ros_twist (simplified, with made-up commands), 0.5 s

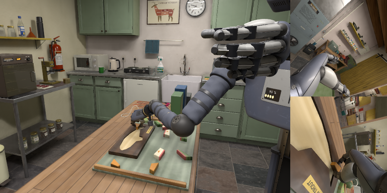R 254 -709 864, -33 -48 -81, 80 -59 2, 9, tips 15 31 124, 15 65 125, 7 45 63, -10 42 56, -22 42 51. L 572 79 1370, 77 -63 -1, -63 -77 12, 96, tips 15 12 123, 21 -106 124, 4 -106 125, -13 -107 122, -28 -104 102. Base. Camera 826 288 1358, -51 -82 -26, -85 53 1

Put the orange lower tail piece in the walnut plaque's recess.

right_twist: {linear: {x: 0.000, y: 0.000, z: 0.002}, angular: {x: 0.00, y: 0.00, z: 0.00}}
right_gripper: {position: 0.014}
right_thumb: {thumb_x: -0.001, thumb_y: -0.029, thumb_z: 0.006}
right_index: {index_x: -0.002, index_y: 0.028, index_z: 0.007}
right_middle: {middle_x: 0.000, middle_y: 0.000, middle_z: 0.000}
right_ring: {ring_x: 0.000, ring_y: 0.000, ring_z: 0.000}
right_little: {little_x: 0.000, little_y: 0.000, little_z: 0.000}
left_twist: {linear: {x: 0.000, y: 0.000, z: 0.000}, angular: {x: 0.00, y: 0.00, z: 0.00}}
left_gripper: {position: 0.096}
left_thumb: {thumb_x: 0.000, thumb_y: 0.000, thumb_z: 0.000}
left_index: {index_x: 0.000, index_y: 0.000, index_z: 0.000}
left_middle: {middle_x: 0.000, middle_y: 0.000, middle_z: 0.000}
left_ring: {ring_x: 0.000, ring_y: 0.000, ring_z: 0.000}
left_little: {little_x: 0.000, little_y: 0.000, little_z: 0.000}
cmd_vel: {linear: {x: 0.000, y: 0.000}, angular: {z: 0.000}}
